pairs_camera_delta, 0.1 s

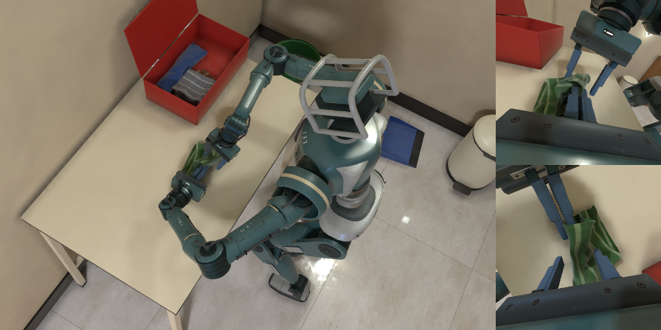R -121 -19 1924, -39 52 76, -72 -69 10, 57. L -151 13 1891, 46 -61 64, 86 48 -17, 4. Base. Camera 1758, 7 -47 -88

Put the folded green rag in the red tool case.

R: position x=+0 y=+0 z=+0 grip=-13 | L: position x=+0 y=+0 z=+0 grip=+2 | base forward=+0 left=+0 turn_left=+0.0
